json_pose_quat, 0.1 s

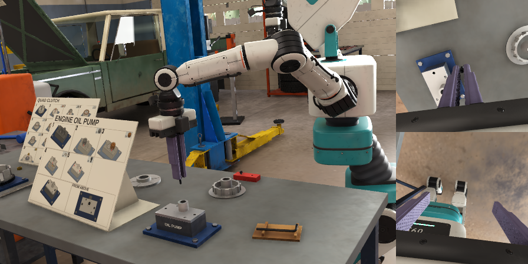R 279 -121 342, 0 0 -100, 0 -100 0, 128. L 450 541 122, 0 -2 -100, -42 -91 1, 9. Base. Camera 21 1529 493, 34 -91 -24, -94 -32 -10
{"right": {"position": [0.279, -0.121, 0.342], "rotation": [0.001, -1.000, 0.000, -0.001], "gripper": 0.128}, "left": {"position": [0.450, 0.541, 0.122], "rotation": [0.008, 0.976, -0.217, 0.001], "gripper": 0.009}, "base": [0.000, 0.000, 0.000]}

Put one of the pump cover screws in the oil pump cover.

{"right": {"position": [0.279, -0.121, 0.341], "rotation": [0.000, -1.000, 0.000, 0.000]}, "left": {"position": [0.461, 0.600, 0.114], "rotation": [0.001, 0.992, -0.122, 0.001], "gripper": 0.000}}
